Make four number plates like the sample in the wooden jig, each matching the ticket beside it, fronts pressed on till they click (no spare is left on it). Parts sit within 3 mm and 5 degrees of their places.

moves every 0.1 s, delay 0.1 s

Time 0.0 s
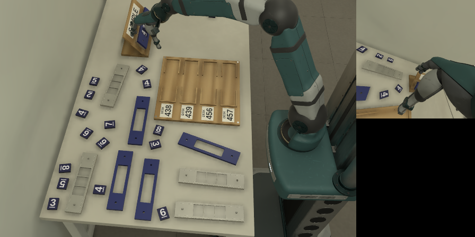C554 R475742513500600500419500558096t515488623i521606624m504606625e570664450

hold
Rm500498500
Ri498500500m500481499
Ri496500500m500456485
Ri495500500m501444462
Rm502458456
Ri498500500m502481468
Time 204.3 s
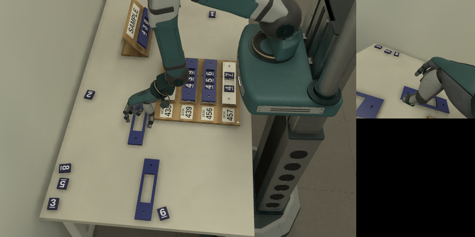C554 R471768439491594468404500528042t515508624i515586626m506544574e500633451

R500519501e500519500
R500520501e500520500
R500520500e500520500
R500520500e500520500
R500519500e501519500
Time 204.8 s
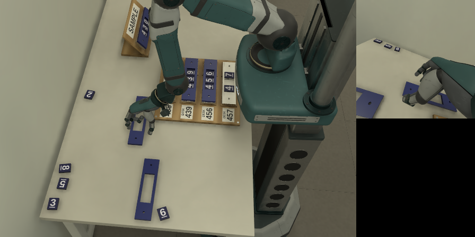C554 R471780440491594468404500528042t515508624i515586626m506544574e500643451

R500520500e501520500
R500521500e500521500
R500520500e500520500
R500516500e502516500
R500510500e504510501
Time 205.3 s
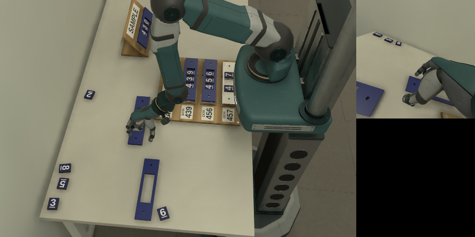C554 R471791439491594468404500528042t515508624i515586626m506544574e500654451

hold
hold
hold
hold
hold
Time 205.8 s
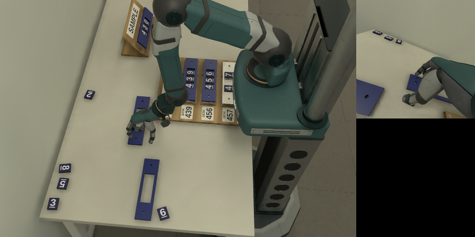C554 R471794439491594468404500528042t515508624i515586626m506544574e501657451

R492495493500498500500
R481490483500496500500
R466489471500494500500
R455492461500493500500
R449495456500492500500
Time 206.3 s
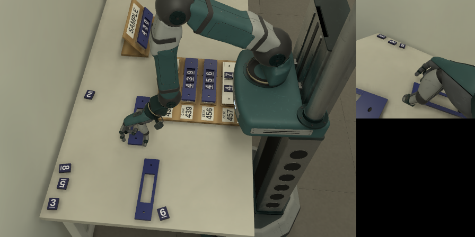C554 R463790433493594468403500523042t515508624i515586626m506544574e503654447

R447497454500493500500
R447498454500494500500
R447499453500494501500
R447500453500495501500
R448501455500495501500
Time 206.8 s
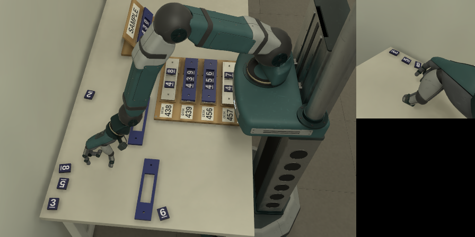C554 R438789411497595468401501511042t515508624i515586626m506544574e502661437

R451502458500496501500
R454503460499497501500
R458505465499497501500
R464507470
R474509478500498501500
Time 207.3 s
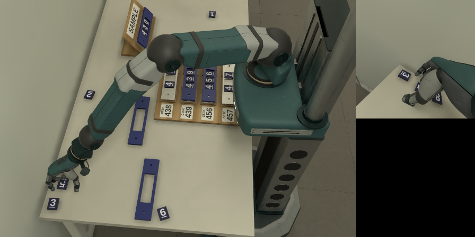C554 R410790386500595468400501503042t515508624i515586626m506544574e497679429

R483510487
R492507495
R498503499
hold
hold
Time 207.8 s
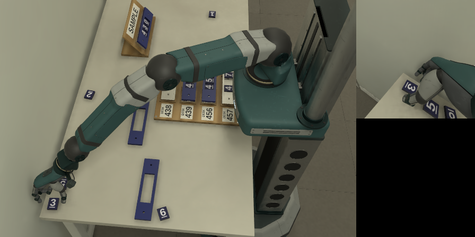C554 R402794379500595468400500501042t515508624i515586626m506544574e496692427

R499508500t500512500i500489500
R499515500499501500500
R500514501t500511500i501489500
R500509501t500509500i501488500
Rt500508500i500494500
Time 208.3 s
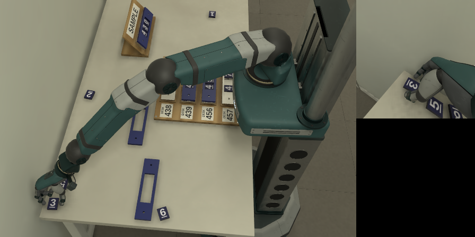C554 R402798379500594467400500502026t515519624i515575626m506544574e495696427

Rt500507500i500494500
Rt500501500i500496499
Rt500504499i501491498m500500498
R501503501499501500500i501491498m500500497
R502503502490510501500t500506499m500500497
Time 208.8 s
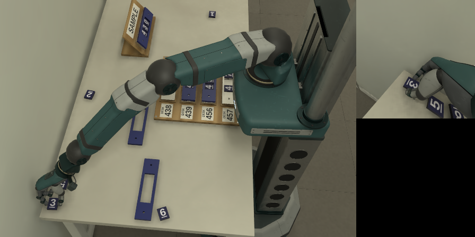C554 R402799379499594467400500502017t516524624i515567625m506544574e495697427

R502504503480519503500m500500497
R503506504472523506500m500500497
R504506505470521508500m500500497
R503505504480513505500
R501503502492505502500m500500497
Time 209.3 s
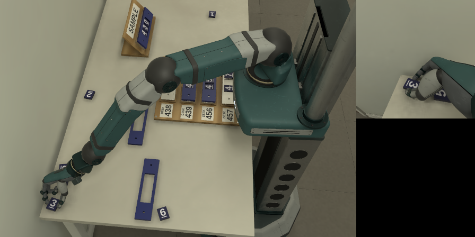C554 R402799379479576438405499531016t516524624i516566625m506544569e495696427

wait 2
Rt499504499i500495499m500500498
R500501501t500502500i500498500m500501500
R500500501t500499500i500501500m500500501
R500498501t500497500i500503500
R500489500502498501500t500495500i500505500
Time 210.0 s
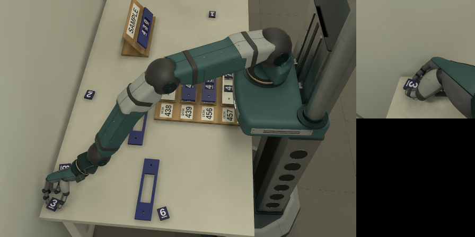C554 R403799379475571434406500535018t516523625i516567626m507544566e495696428

R499480499507495503500t499483500i500519500m500499503
R499479498516488506500t499486500m500500506
R499484497525481509500m500500506
R500489496530477511500
R501493495531475512500m500500502
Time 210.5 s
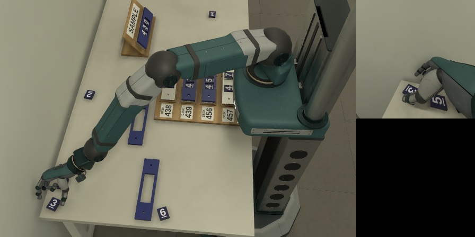C554 R402792379478582447403486518042t515508625i515586626m507543572e496689428

R501495495531475513500
R501497495531474513500m500500501
R501499495531474513500
R502500495531474513500
R503502496531474513500
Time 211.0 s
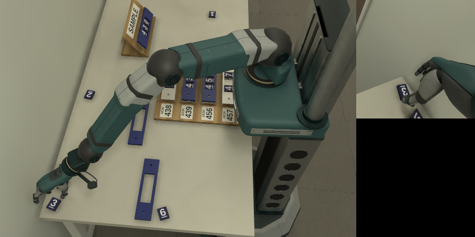C554 R402790379472595489414470459044t515506624i516587625m507543574e497686425

R503503496531474513500
R503505497530474513500
R503506497528476513500
R503509498522480511500
R502510499516486508500
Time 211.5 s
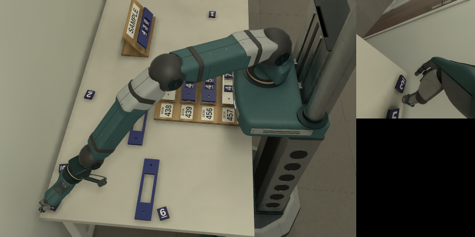C554 R403792378446582520451490413044t515506624i515587625m507543574e498688422

R501507500508493504500
R501503500503498501500
hold
hold
R501507500t500505500i500494500
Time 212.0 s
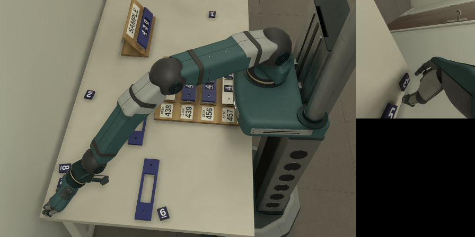C554 R403794378437574524464500407044t515506624i515587625m507543574e499690421

R501514500499501499500t500511500i500488500
R501514499t500511500i500488500
R501509500t500510500i500489500
R500504500t500509500i500495500
Rt501498500i500499500
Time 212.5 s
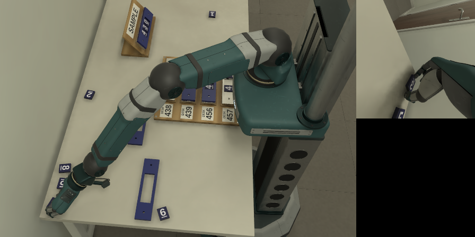C554 R403799378438575524463500407027t515517625i515574626m507543574e498694421

Rt501502499i500494499m500500499
Rt502504499i501491499m500500497
R500501500499501498500t501505499i501492499
R498500501493511487500t501507499i501492499m500500497
R495499501487521475500t501508499m500500497
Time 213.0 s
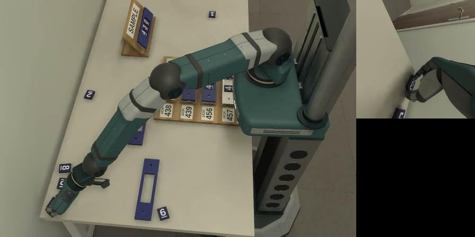C554 R403799378441577524461499408023t514519624i515570625m507543571e498694421

R495499501484526473500t502506500i501494499m500500497
R496500502485526478500m500500497
R497501502491517488500m500500497
R499500502t502507499i501493499
R501490503499502498500t501508499m500501498
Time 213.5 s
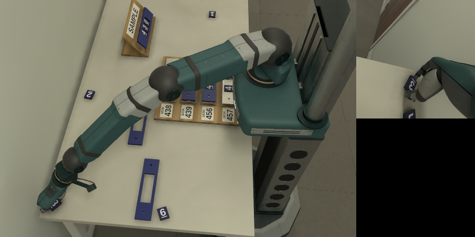C554 R403799378481596519430500429023t514519625i516569625m507544567e497699423

R503479507499504497500m500501498
R512471521496512491500t500507499
R522471538493522485500t500504499i500496499
R528477550491530480500m500500502
R532484556491535478500
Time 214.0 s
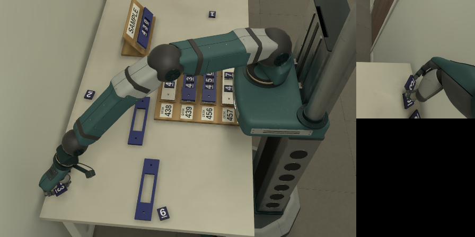C554 R410787389500599513415507447024t515519624i515570626m507545564e497683427

R533490559492537478500t500506499i500495499
R534493560493539478500i501494499
R535496560495541479500t501507500i501493499m500500499
R536498561496541480500t501508499i501492498
R536499560497542481500m500500498
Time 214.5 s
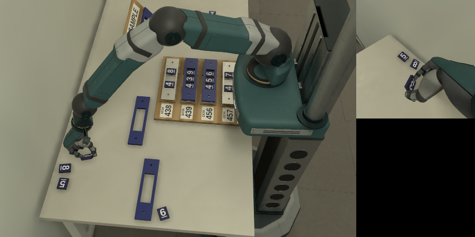C554 R430783418537591484409539511023t515519624i515570625m507545566e499664441

R536500559498542481500
R537501559500542482500i501493499
R538501557501542482500
R538501556502543483500
R537501554503543483500
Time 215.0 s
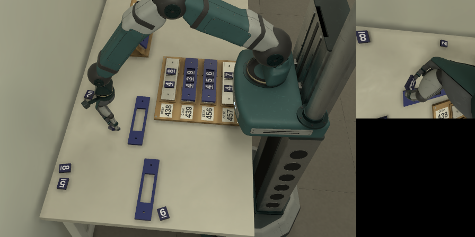C554 R450783448539578451458562566023t515519624i515570625m507544564e501656457

R537501552504543483500
R538501550505542483500
R538502548506542482500
R537502547506542482500
R536502546507541481500
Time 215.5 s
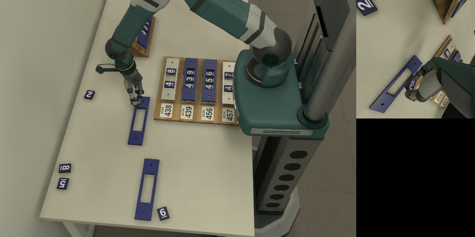C554 R469783476515574435536557574023t515519624i515570626m507544564e504654475

R535502543507540481500
R528503534506532484500
R520503526505524487500
R516503521504520489500
R516503521504520489500
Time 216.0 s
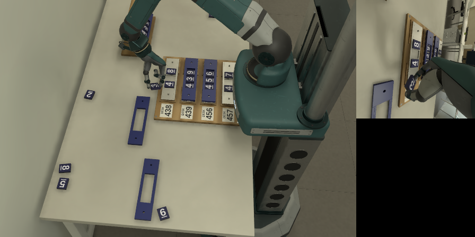C554 R483784495499579439583535544023t515519624i515570626m507544564e507657491

R516503522504519489500
R517505521504519489500t499506499
R516505521504518489500t500507499i501492498
R515506521504518488500m500500499
R514511521504517488500
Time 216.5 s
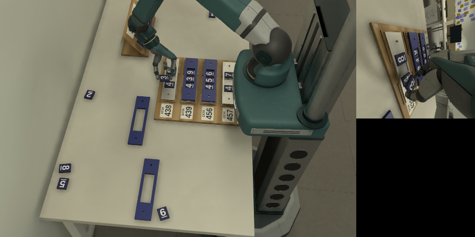C554 R493786509495585447599512510023t514519624i515570625m507544564e509663502

R513515518503515490500t500507499
R508511511502509494500
hold
Rt500506499i500494499
Rt500504500i500496500m500500501
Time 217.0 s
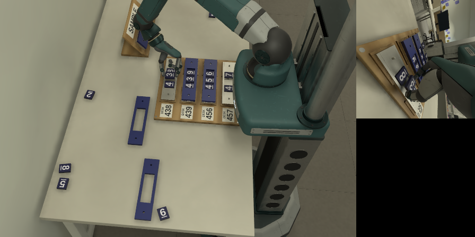C554 R497791516496587451600500492023t514519624i516569625m507544563e511671509

Rm500500503
hold
R501501499m500500503
R501504498501501500500
R501505498
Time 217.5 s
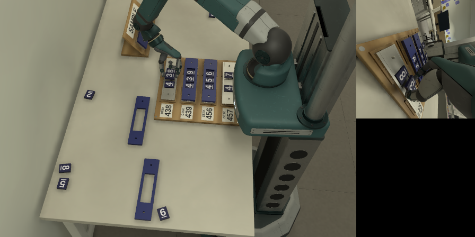C554 R497792515496587451600500492024t514519625i515570626m507544567e510671509

R501505499501500500500
R500504499
R500502500
hold
hold
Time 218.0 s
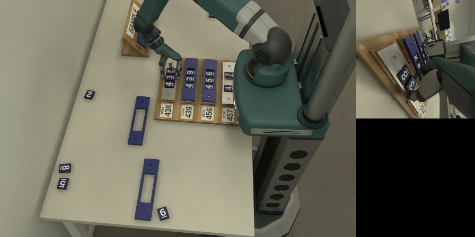C554 R497793515496588452600500492024t514519625i515570626m507544567e510672509

R500500501500500500500
R500500501499500500500
R500500501
hold
hold
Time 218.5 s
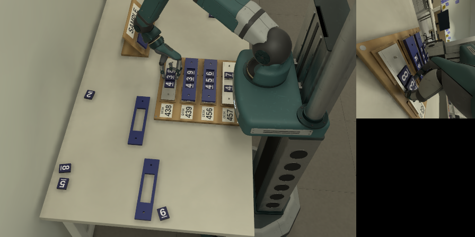C554 R498794515496587452600500492024t514519625i515570626m507544567e510672509

R500499500t500503499i500496499
Rt500501500i500499500
R500498500t500499500i500501500
R500496500t500497500i500504500
R499487498499498502500t500495500i500505500
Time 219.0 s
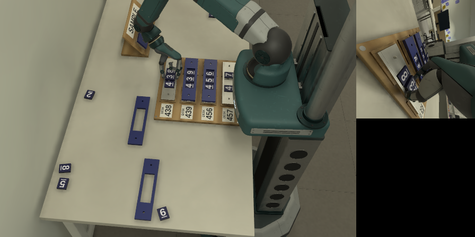C554 R497793515496587452600500492025t514518625i515571626m507544567e510672509

R498478495498494506500t500485499i500518499m500499503
R493476487497484516500t501482500i500521500m500499505
R489481480495473525500t501487500i500517499m500499505
R486486477495467528500m500500504
R486491477496464528500i500501500
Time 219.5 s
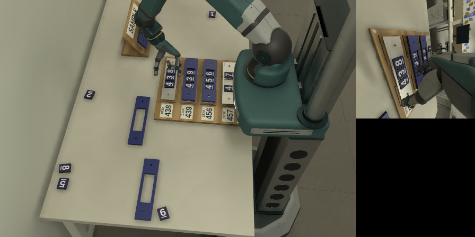C554 R494783508488582444594527520053t515500625i515593625m507543572e513658503

R485495477497462527500
R485497477499461525500
R484498477501460524500
R484499477502459522500
R484499477504458521500
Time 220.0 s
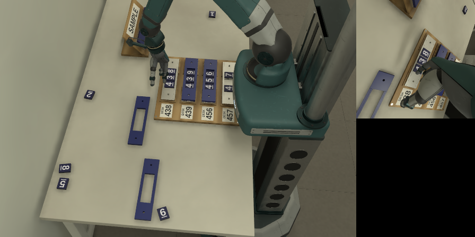C554 R485781495496576435537561570054t515499624i515594626m507543574e517644490

R484499477506458520500
R484499476507458519500
R484500475509459518500
R484501473511459518500
R485502472513459518500
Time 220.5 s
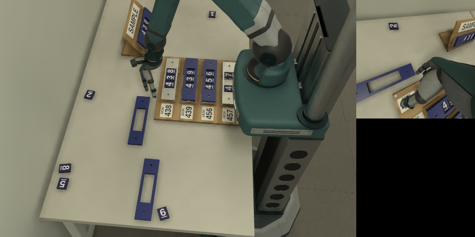C554 R478781484513584448463553576054t515499624i515594626m507543574e517640480

R486505471514459517500
R486508471516460517500
R487514471517461517500
R488520471517464516500
R492525478513474512500
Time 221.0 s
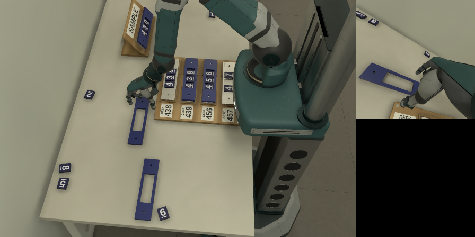C554 R470786470509599489404511527054t515499624i515594626m507543574e512643470

R495526487508486508500
R498517494503494504500
R500506497
R500501498
hold
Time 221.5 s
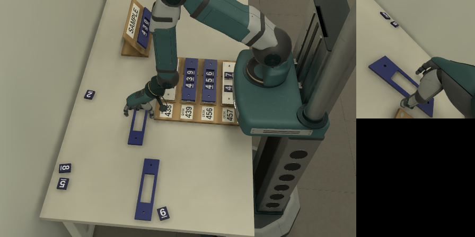C554 R468794465500600500400500508054t515499624i515593626m507543574e503653466

hold
hold
R500507500t500512500i500490500
R500514500
R500514500t500511500i500491500
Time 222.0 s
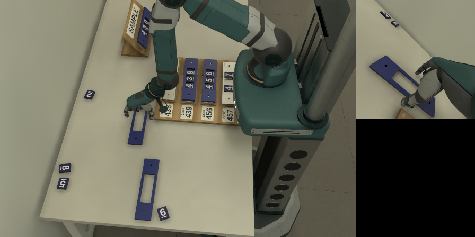C554 R468796465500600500400500508046t515505625i515588626m507543574e502654466

R500509500t500509500i500491500
R500504500t500502500i500498500
Rt500502500i500498500
Rt500498500
Rt500503499i501495499m500500499
R501502500501499499500t500506499i501492499m500500497
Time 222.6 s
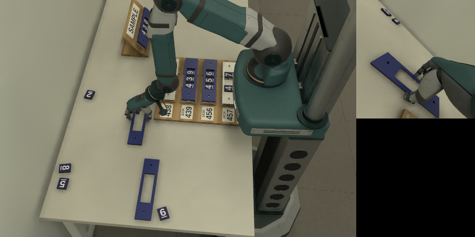C554 R468799465500600500400500508034t515513625i515581626m507543574e500658466

R501501499505492499500i501492499
R501501498510485500500t501507500i501492500m500500497
R501501498513481501500i501492500m500500497
R501502498514480501500t500507500m500500497
R501502497514481502500t498507499m500500497
